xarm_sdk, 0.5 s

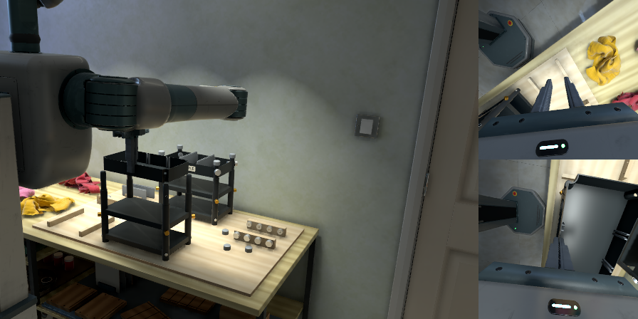R 443 23 1098, 0 0 -100, 100 0 0, 1. L 462 418 1013, 0 0 -100, 42 91 0, 32. Base. Camera -626 -879 1511, 87 41 -26, 44 -90 5
right.set_servo_cartesian([443.1, 22.6, 1097.7, -179.8, -0.1, 90.3])
right.set_gripper_position(10)
left.set_servo_cartesian([461.7, 418.3, 1012.8, -179.8, -0.1, 155.1])
left.set_gripper_position(212)
base.move(0.0, 0.0, 0.0)

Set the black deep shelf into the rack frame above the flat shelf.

right.set_servo_cartesian([444.3, 23.1, 1085.0, -181.2, 0.0, 90.3])
right.set_gripper_position(1)
left.set_servo_cartesian([461.6, 418.1, 1012.9, -179.9, -0.1, 155.1])
base.move(0.1, 0.2, 0.0)
